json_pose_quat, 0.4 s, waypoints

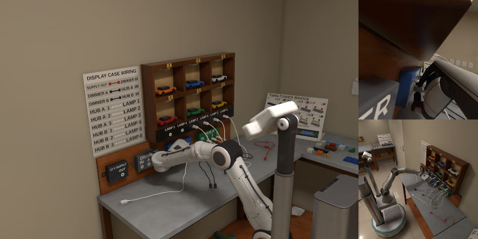R 794 -182 83, 49 -55 -68, -4 -79 61, 6, tips 23 47 155, 25 87 157, 9 61 100, -14 59 88, -30 55 79. Base. Camera -479 896 835, 73 -62 -31, -66 -75 -4
{"arm": {"position": [0.794, -0.182, 0.083], "rotation": [0.319, 0.913, 0.064, 0.247], "gripper": 0.006, "thumb": [0.023, 0.047, 0.155], "index": [0.025, 0.087, 0.157], "middle": [0.009, 0.061, 0.100], "ring": [-0.014, 0.059, 0.088], "little": [-0.030, 0.055, 0.079]}, "base": [0.000, 0.000, 0.000]}

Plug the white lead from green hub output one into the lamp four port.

{"arm": {"position": [0.666, -0.161, 0.122], "rotation": [0.188, 0.970, 0.117, 0.105], "index": [0.025, 0.086, 0.157], "middle": [0.009, 0.062, 0.105], "ring": [-0.014, 0.057, 0.094], "little": [-0.030, 0.055, 0.084]}}
